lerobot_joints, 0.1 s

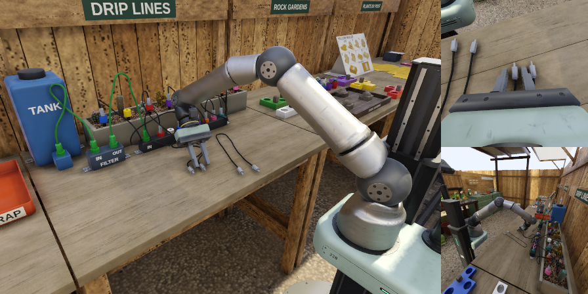R joints 75 48 0 75 19 97 24, 236 -461 19, 16 67 -73, 97 -23 0, 28. Torso joints 382. Camera 695 148 495, -58 -66 -48, -75 66 2
{"j1.pos": 75.4, "j2.pos": 47.6, "j3.pos": 0.2, "j4.pos": 74.5, "j5.pos": 18.8, "j6.pos": 97.3, "j7.pos": 23.9, "grip.pos": 26, "t1.pos": 382.0}

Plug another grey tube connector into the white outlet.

{"j1.pos": 75.3, "j2.pos": 47.7, "j3.pos": 0.2, "j4.pos": 74.8, "j5.pos": 18.8, "j6.pos": 96.8, "j7.pos": 23.7, "grip.pos": 26, "t1.pos": 382.0}
